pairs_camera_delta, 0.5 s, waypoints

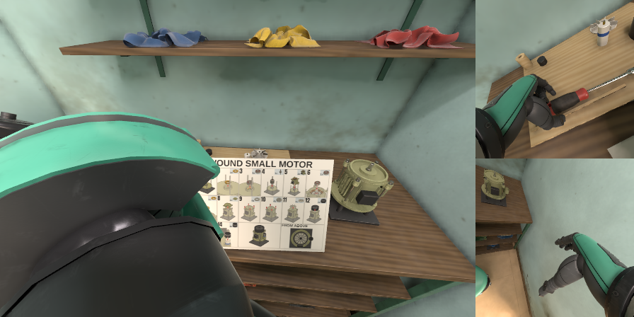R 420 244 -138, 1 77 64, 76 -42 50, 96, tips 15 -12 123, 21 106 124, 4 106 125, -13 107 122, -28 104 102. L -178 78 771, 23 77 60, -10 63 -77, 32, tips 15 -14 124, 15 -79 125, 6 -44 75, -10 -40 66, -21 -39 60. Base. Head 57 39. Camera 585, -1 -77 -63

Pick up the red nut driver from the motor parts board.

R: position x=+0 y=+0 z=+0 | L: position x=+0 y=+2 z=+2 rotation rx=+0.0 ry=-0.1 rz=+0.0 grip=-4 thumb thumb_x=+0 thumb_y=-5 thumb_z=+0 index index_x=+0 index_y=+5 index_z=+0 middle middle_x=+0 middle_y=+0 middle_z=+0 little little_x=+0 little_y=-1 little_z=+0 | head pan=-0.1 tilt=+0.0
